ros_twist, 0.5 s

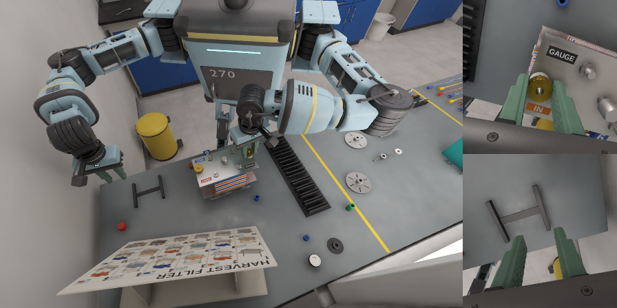R 537 -311 159, 0 0 -100, 43 -90 0, 33. L 379 87 162, 0 0 -100, 59 -81 0, 27. Base. Camera 783 121 726, -56 -13 -82, -18 98 -4

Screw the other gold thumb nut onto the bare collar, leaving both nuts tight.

right_twist: {linear: {x: 0.000, y: 0.000, z: 0.000}, angular: {x: 0.00, y: 0.00, z: 0.00}}
right_gripper: {position: 0.033}
left_twist: {linear: {x: -0.001, y: 0.000, z: 0.000}, angular: {x: -0.01, y: 0.02, z: -2.10}}
left_gripper: {position: 0.000}
cmd_vel: {linear: {x: 0.000, y: 0.000}, angular: {z: 0.000}}
